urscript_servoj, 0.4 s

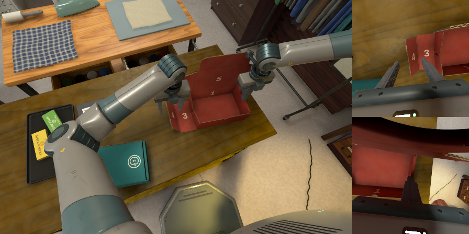R joints 84 37 -114 105 -105 70 -109, 561 -226 91, 0 -10 -100, 2 -99 10, 0. L joints 53 29 -67 104 59 -100 67, 555 124 103, 0 0 -100, 2 -100 0, 72. Torso joints 872. Base. Camera 215 211 781, 40 -14 -91, -21 -98 5
servoj([1.4700, 0.6519, -1.9831, 1.8244, -1.8257, 1.2289, -1.9092]) # right
rq_move(255) # right
servoj([0.9194, 0.5005, -1.1649, 1.8157, 1.0327, -1.7411, 1.1707]) # left
rq_move(112) # left
set_torso([0.872])
set_base([0.000, 0.000, 0.0000])

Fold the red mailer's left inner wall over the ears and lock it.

servoj([1.4235, 0.6339, -1.9917, 1.7704, -1.8512, 1.1942, -1.9259]) # right
servoj([0.9217, 0.4955, -1.1654, 1.7998, 1.0343, -1.7383, 1.1617]) # left
set_base([0.000, 0.000, -0.0004])
